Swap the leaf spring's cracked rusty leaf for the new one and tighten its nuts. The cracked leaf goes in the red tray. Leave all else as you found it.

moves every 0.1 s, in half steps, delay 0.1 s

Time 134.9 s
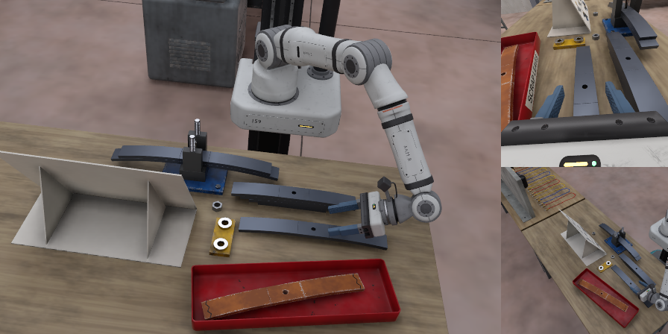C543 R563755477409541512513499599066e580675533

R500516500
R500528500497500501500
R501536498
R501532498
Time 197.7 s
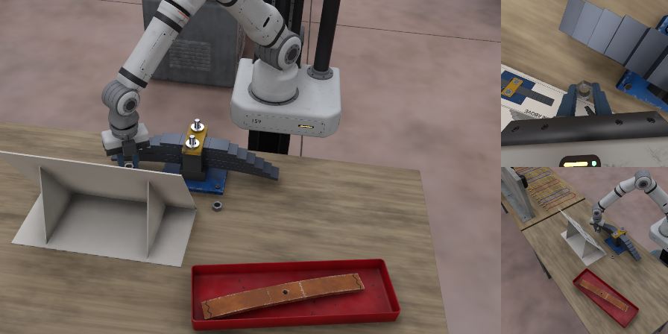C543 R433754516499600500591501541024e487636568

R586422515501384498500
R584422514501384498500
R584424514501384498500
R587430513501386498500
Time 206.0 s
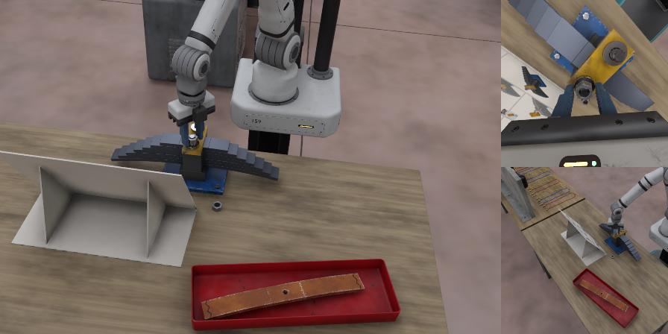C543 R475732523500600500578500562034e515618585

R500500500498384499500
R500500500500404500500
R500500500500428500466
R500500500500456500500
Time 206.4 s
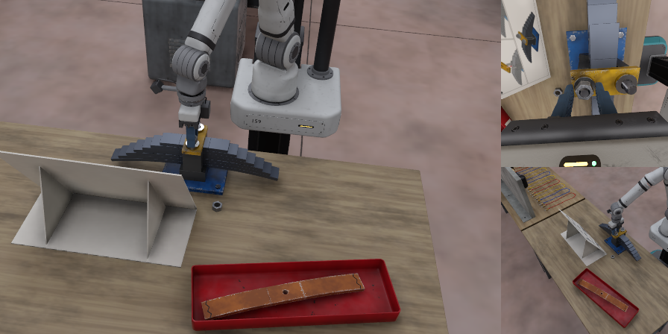C543 R475732523500600500503500600034e515618585

R499500502500478500500
hold
hold
R502498501
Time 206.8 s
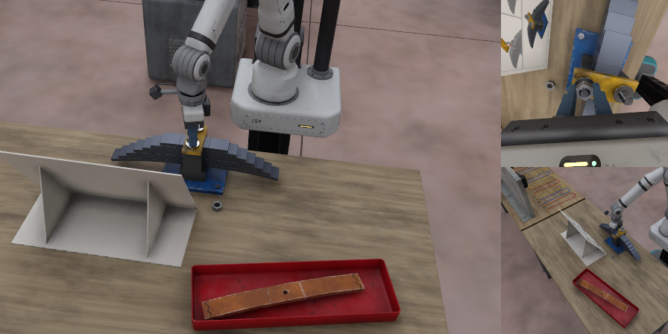C543 R475732523500600500482500598025e515618585

hold
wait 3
R502498501500544500500
R502498501500586500500
R502498501500614500500
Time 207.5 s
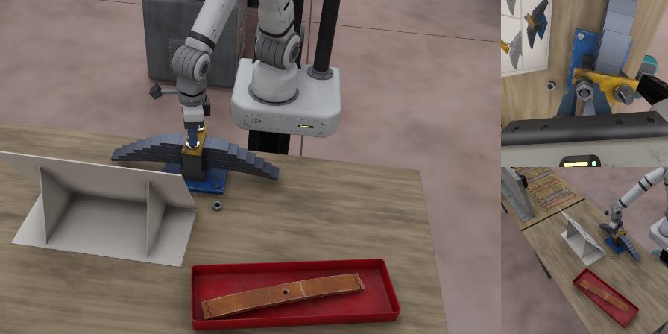C543 R475732523500600500483500599024e515618585

R502500501500618500500
R502500501500622500500
R502500501500622500500
R502498501499622502500
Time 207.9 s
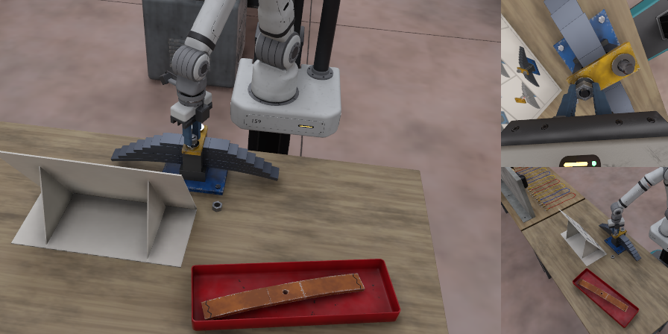C543 R475732523500600500564500577024e515618585

R500498500499622502500
R500500500501622503500
R500500500501622503500
R500500500501622503500
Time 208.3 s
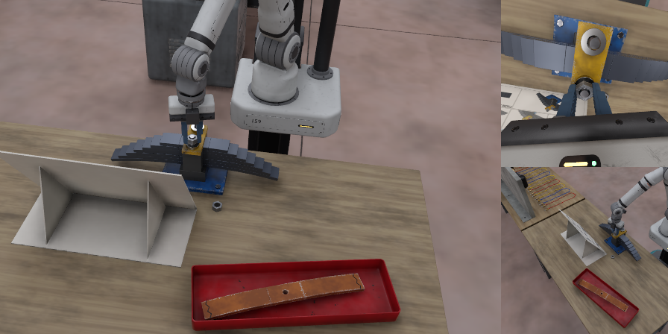C543 R475733523500600500599500514024e515618585

R500500500501622503500
R500498500501620503500
R500498500501620503500
R500500500501620503500
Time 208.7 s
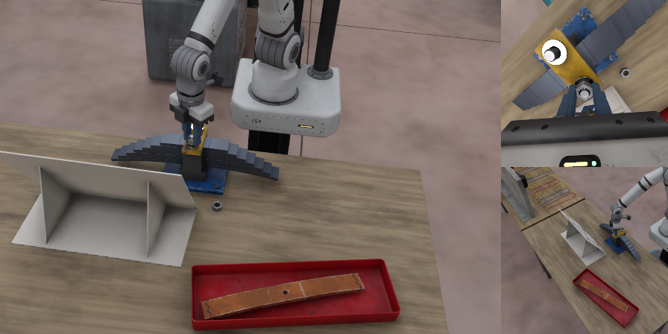C543 R475733523501600500576499435024e515618585

R500500500501620503500
R500500500501620503500
R500500500502622501500
R500498500502622501500
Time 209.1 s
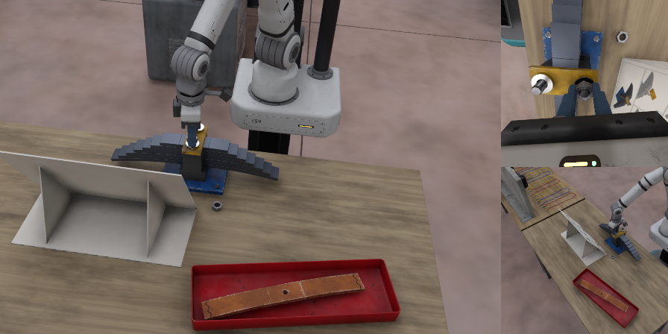C543 R475733523500600499493499400024e515618585

R502498501502620501500
R502500501502620501500
R502500501502620501500
R502500501502622501500
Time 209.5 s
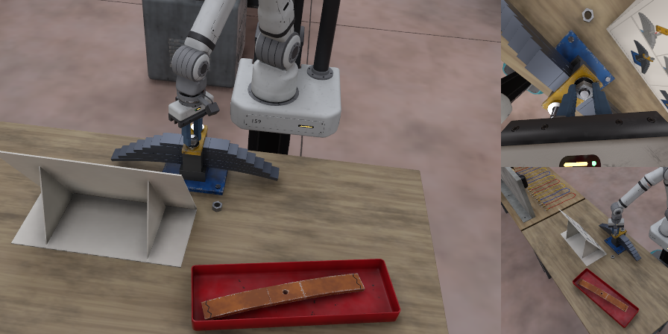C543 R475733523500600499428500430024e515618585

R502500501502618501500
R502500501502604501500
R502498501502584501510
R502498501502550501500
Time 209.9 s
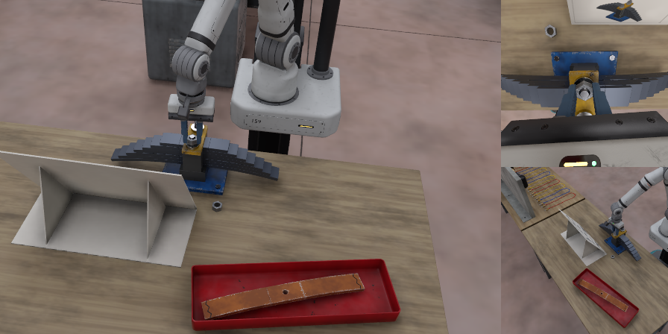C543 R475733523500600499401500513024e515618585

R502498501502520501500
R500500500
R498500499500492500500
R500500500501454498500
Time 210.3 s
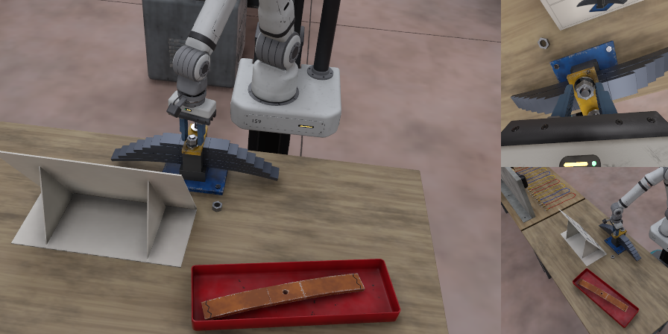C543 R475733523500600500406500535034e515618585

R499500502501412498500
R499500502500386500500
R500500500500380500500
R500500500500380500500
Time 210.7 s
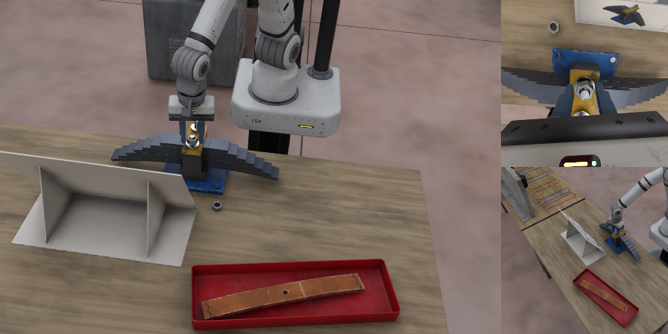C543 R475733523500600500401500485034e515618585

R500500500501380498500
R500500500501380498500
R500498500501380498500
R500500500500380500500
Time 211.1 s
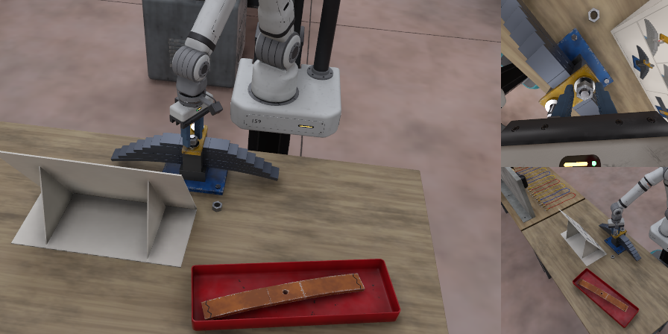C543 R475733523500600500436500423034e515618585

R500500500500380500500
R500500500501378498500
R500498500501378498500
R500500500501380498500
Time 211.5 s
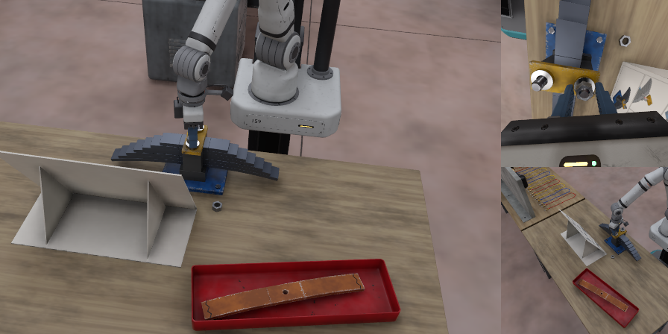C543 R475733523500600500524500403034e515618585

R500500500500380500500
R500500500500380500500
R500500500501380498500
R499500502501380498500
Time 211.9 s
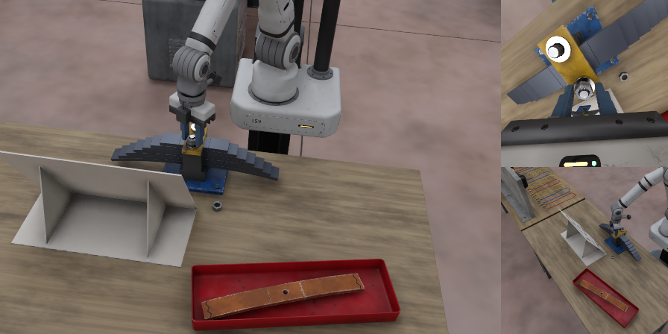C543 R475733523500600500588500453034e515618585

R500500500501380498500
R500498500500380500500
R500498500500380500500
R500500500500380500500
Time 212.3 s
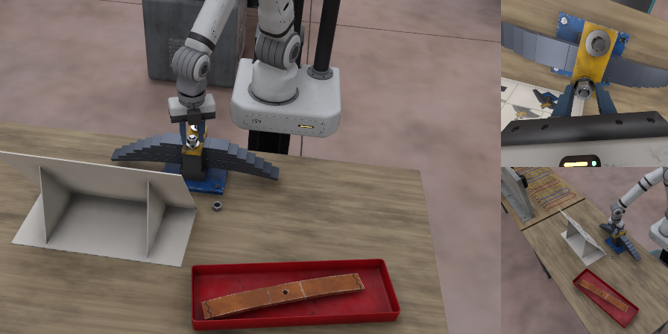C543 R475733523500600500594500533034e515618585

R500500500501380498500
R500500500501380498500
R500500500501384498500
R500500500498402499500
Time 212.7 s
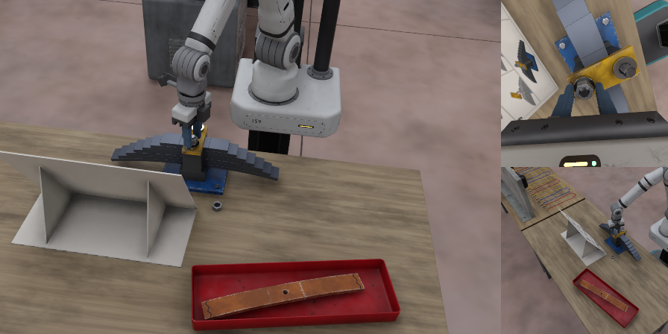C543 R475733523500600500539500592034e515618585

R500500500498426499466
R499498502500458500500
R500500500500480500500
R500500500
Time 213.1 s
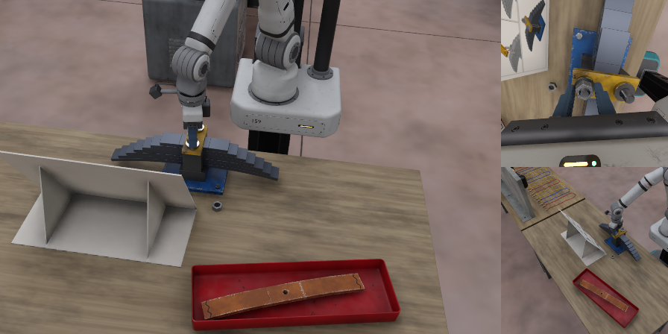C543 R475733523500600500486500599027e515618585

hold
hold
R500500500500500500500
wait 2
R500500500500542500500
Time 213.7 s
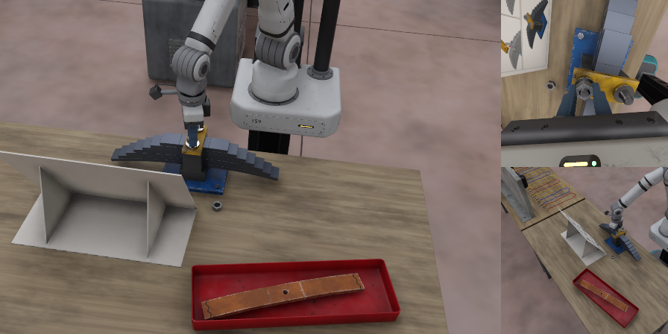C543 R475733523500600500483500599024e515618585

R500500500500586500500
R500500500500614500500
R500500500500618500500
R500500500499620502500
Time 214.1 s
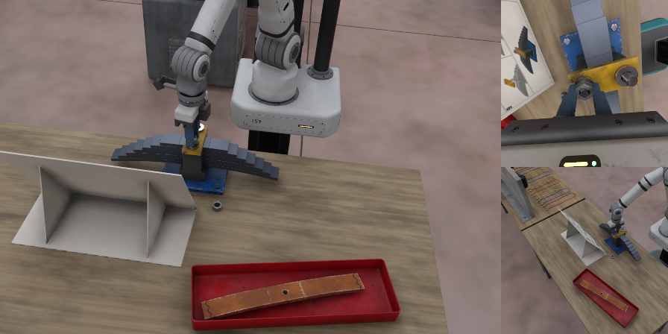C543 R475733523500600500530500595024e515618585

R500500500501620503500
R500500500502620501500
R500500500500620500500
R502500501499622502500
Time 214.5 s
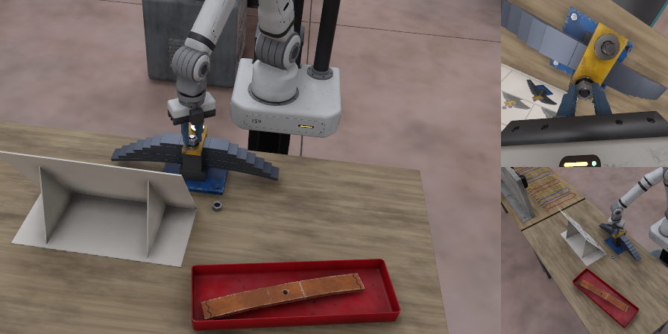C543 R475733523500600500595500533024e515618585

R502500501499622502500
R502500501499620502500
R502500501501620503500
R502500501501620503500
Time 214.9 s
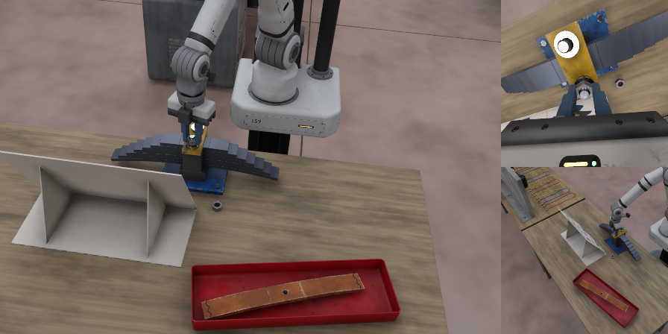C543 R475733523500600500588500452024e515618585

R502500501501622503500
R502500501501622503500
R502500501501620503500
R502500501502620501500
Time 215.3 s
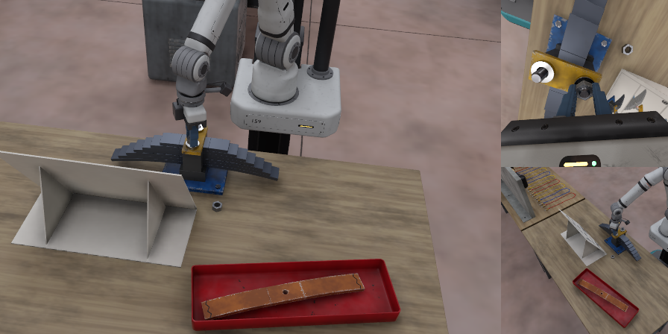C543 R475733523500600500522500403024e515618585

R502500501500620500500
R502500501501620503500
R502500501502620501500
R502500501502622501500
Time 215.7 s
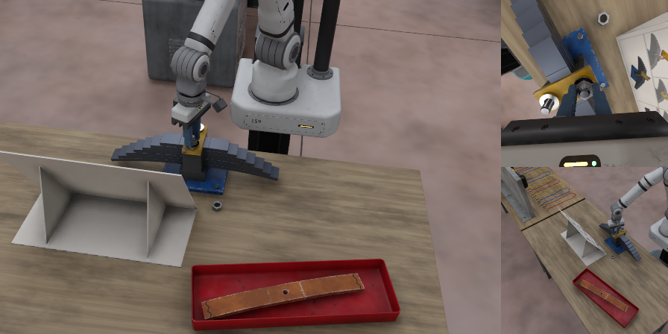C543 R475733523500600500443500418024e515618585

R502500501499622502500
R502500501501620503500
R502500501502618501500
R500500500501604503500
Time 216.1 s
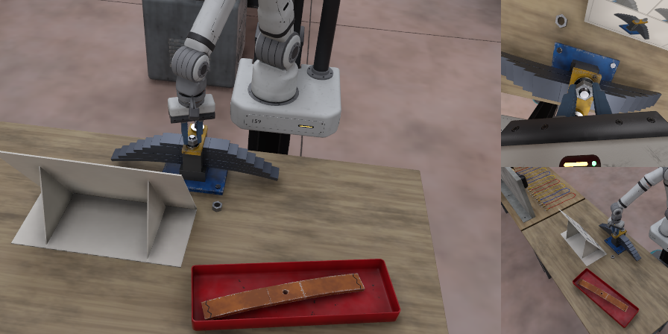C543 R475733523500600500401500487024e515618585

R500500500501582503510
R500500500502548501500
R500500500502520501500
hold
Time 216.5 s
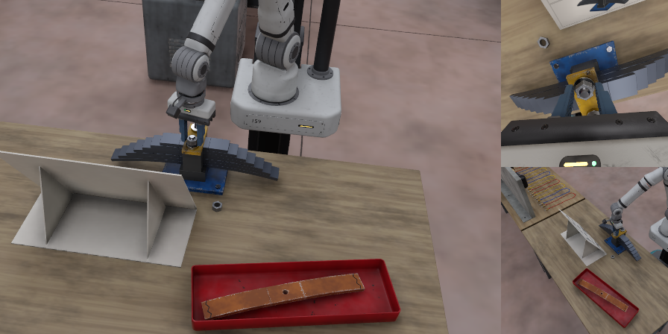C543 R475733523501600500406501534034e515618584

R500500500499492502500
R500500500500454500500
R500500500500410500500
R500500500500384500500
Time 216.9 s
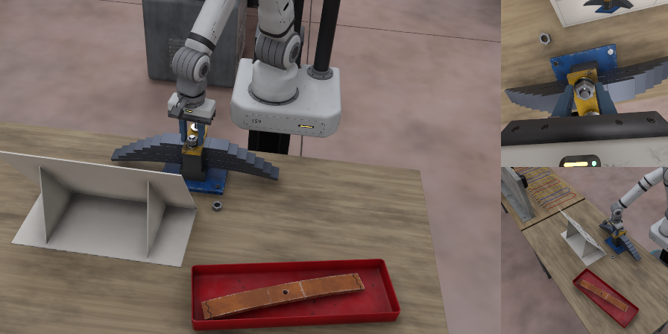C543 R475733523500600500401500516034e515618584

R500498500500380500500
R499498502501380498500
R500500500501380498500
R500500500501380498500
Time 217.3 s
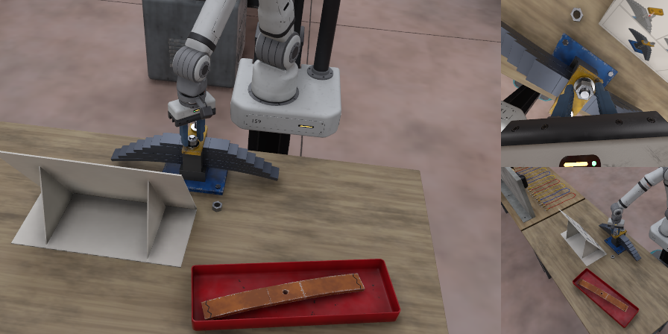C543 R475733523500600500421500438034e515618584

R502500501501380498500
R500500500501380498500
R500500500501380498500
R500500500500380500500
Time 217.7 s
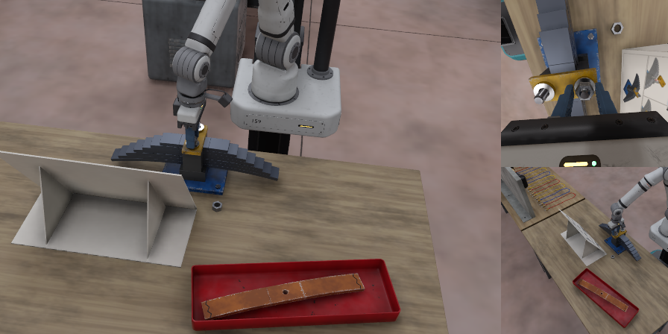C543 R475733523500600500493500400034e515618584

R500500500498380499500
R500500500501380498500
R499498502501380498500
R500500500501380498500
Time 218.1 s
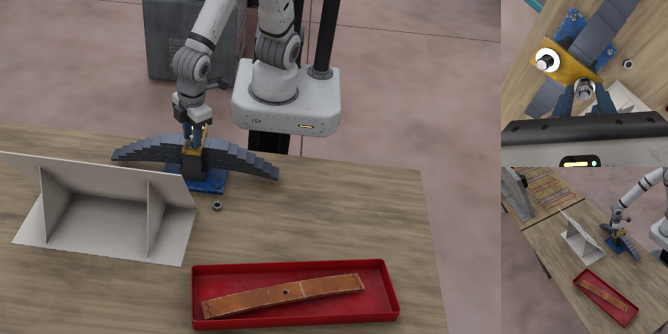C543 R475733523500600500569500427034e515618584

R500500500500380500500
R500500500500380500500
R500498500500378500500
R499498502501378498500
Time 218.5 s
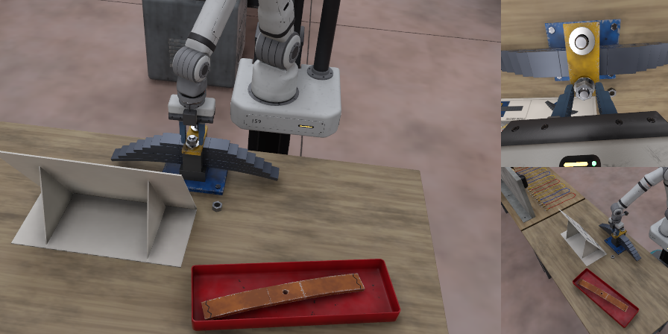C543 R475733523500600500600500502034e515618584

R500500500501380498500
R500500500501380498500
R500500500500380500500
R500500500500380500500
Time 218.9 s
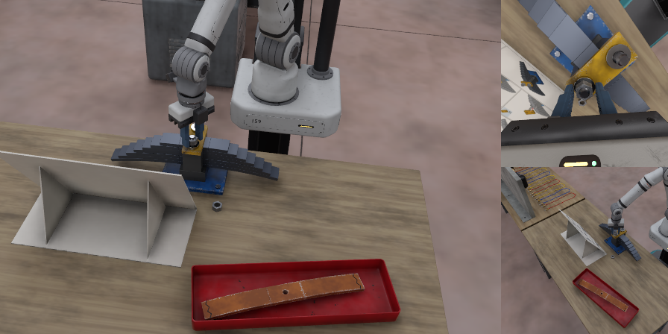C543 R475733523500600500565500576034e515618584

R500500500500384500500
R500500500501402498500
R500500500498428499466
R500500500498458499500
